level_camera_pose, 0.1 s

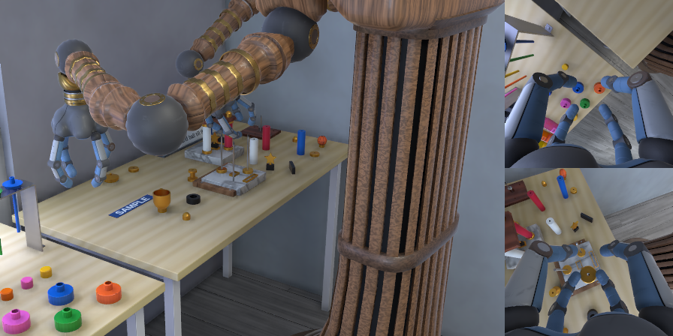R -34 658 2009, 50 78 37, -2 44 -90, 56, tips 0 -42 179, 42 0 179, 0 34 178, -40 2 179. L -391 607 1455, 0 100 0, 63 0 77, 69, tips 0 45 179, 44 0 179, 0 -44 179, -44 0 179. Base. Camera 874, 1 37 93, 100 -2 0
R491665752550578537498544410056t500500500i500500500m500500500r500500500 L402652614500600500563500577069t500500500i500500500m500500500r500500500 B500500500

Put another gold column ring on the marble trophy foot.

R491666752550579537498544410041m495495498r506504498 L402651614500600500563500577070t500501500i501500500m500499500
